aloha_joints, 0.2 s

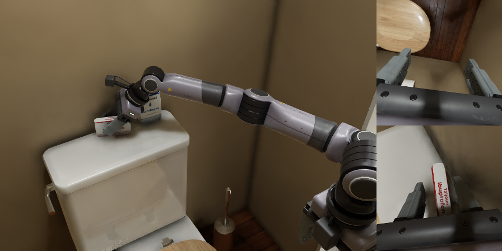R joints 94 67 -74 32 -98 60 -22, 526 -764 46, 61 -30 -73, -31 -94 13, 50. L joints 146 -15 -124 43 -21 105 -131, 401 -43 246, 0 0 -100, 0 100 0, 94. Torso joints 169. Camera 774 152 835, -37 -66 -65, -87 49 0
[2.550, -0.257, -2.162, 0.743, -0.367, 1.836, -2.283, 1.00, 1.635, 1.173, -1.284, 0.565, -1.716, 1.041, -0.389, 0.53, 0.169]

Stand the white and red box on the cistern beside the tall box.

[2.550, -0.256, -2.162, 0.744, -0.367, 1.836, -2.283, 1.00, 1.646, 1.169, -1.284, 0.560, -1.722, 1.048, -0.390, 0.53, 0.169]
